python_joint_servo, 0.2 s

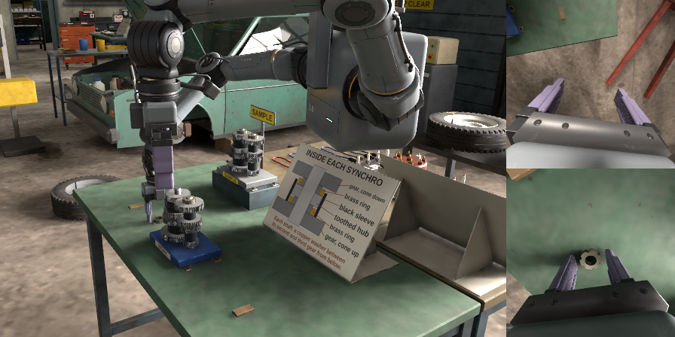R joints 83 46 -125 78 -49 3 24, 493 -388 17, 0 1 -100, -98 -18 0, 54. L joints 144 40 -139 95 -78 38 131, 500 343 446, 0 0 -100, 0 100 0, 94. Torso joints 552. Base. Camera 529 1131 732, -22 -92 -34, -97 22 1
right.servo_j([1.451, 0.807, -2.189, 1.358, -0.859, 0.060, 0.422])
right.gripper.move(0.054)
left.servo_j([2.512, 0.690, -2.426, 1.652, -1.370, 0.659, 2.293])
left.gripper.move(0.094)
torso.move(0.552)
base.move(0.000, 0.000, 0.000)

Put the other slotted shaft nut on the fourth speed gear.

right.servo_j([1.445, 0.806, -2.188, 1.355, -0.854, 0.057, 0.421])
